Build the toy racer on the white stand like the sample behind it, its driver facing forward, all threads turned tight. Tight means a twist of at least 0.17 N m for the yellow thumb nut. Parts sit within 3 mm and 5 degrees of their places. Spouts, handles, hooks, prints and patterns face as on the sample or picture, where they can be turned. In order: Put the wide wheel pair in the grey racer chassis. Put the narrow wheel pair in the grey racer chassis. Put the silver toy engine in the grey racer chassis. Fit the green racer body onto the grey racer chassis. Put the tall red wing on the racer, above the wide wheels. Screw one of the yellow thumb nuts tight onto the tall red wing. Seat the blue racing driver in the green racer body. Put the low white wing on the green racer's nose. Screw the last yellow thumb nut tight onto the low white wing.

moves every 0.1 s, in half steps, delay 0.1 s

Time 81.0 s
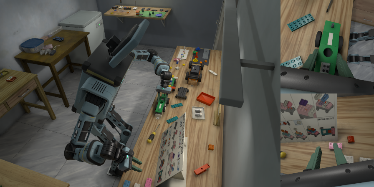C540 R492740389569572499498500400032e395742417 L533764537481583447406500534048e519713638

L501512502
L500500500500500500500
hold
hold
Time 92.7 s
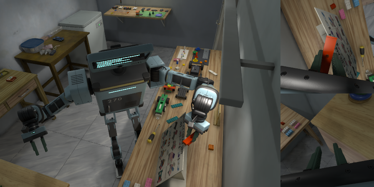C540 R365715397533572440412500452032e331730483 L550702403486598485430501572025e587678475

L379510511501444502500
L379510513501444502500
L377510514500444500500
L377510514500444500500
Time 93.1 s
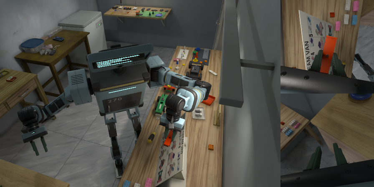C540 R365715397533573440412500452032e331730483 L524705406493598480407501537025e578677465

L379510513501446502500
L383510512501446502500e424478446
L393514512501450502500e424460456
L418526509501460502500e440472468
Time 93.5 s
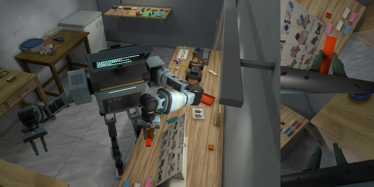C540 R365715397533573440412500452032e331730483 L498707409501598479400500498025e562672453

L444536507500472500500
L472542503500486500500
L490536501
L498524501
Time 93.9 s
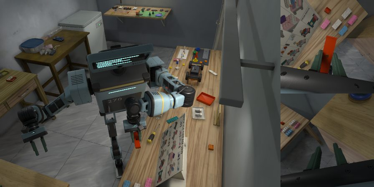C540 R365715397533572440412500452032e331730483 L488715410504598480402500482025e556673450

hold
hold
hold
B499500502
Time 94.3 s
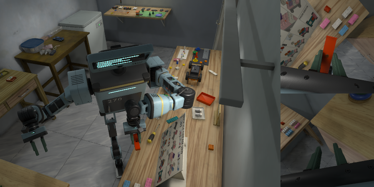C540 R365715397533572440412500452032e331730483 L487717410504598480402500482025e556674450

B496501508
B492502518
B488504528
B485505536
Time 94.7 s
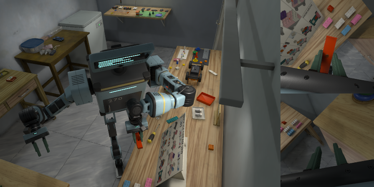C540 R371715396536573441415500448032e333730480 L493717415505598480403500477025e559674458

B481506544
B477506553
B474507560
B471508565
